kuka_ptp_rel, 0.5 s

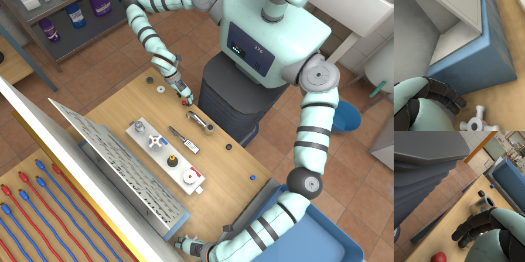R joints 45 64 -56 137 91 -63 -2, 299 -102 41, 0 1 -100, -5 100 1, 37, tips 12 15 104, 20 64 105, 5 64 105. L joints 72 52 -63 45 132 -64 -41, 661 314 37, 0 0 -100, -61 79 0, 46, tips 12 -10 105, 20 -68 105, 6 -69 105. Torso joints 203. Base. Camera 653 234 881, -32 -22 -92, -71 70 9

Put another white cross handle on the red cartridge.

R: GRIP(36.7)
L: PTP_REL {A1 -1.43, A2 -2.26, A3 0.87, A4 -2.96, A5 -0.36, A6 0.86, A7 -2.72}
L: GRIP(27.7)
L: SET_thumb({thumb_x 0.1, thumb_y -5.6, thumb_z 0.0})
L: SET_index({index_x 0.0, index_y 8.9, index_z -0.1})
L: SET_middle({middle_x 0.0, middle_y 7.2, middle_z 0.0})
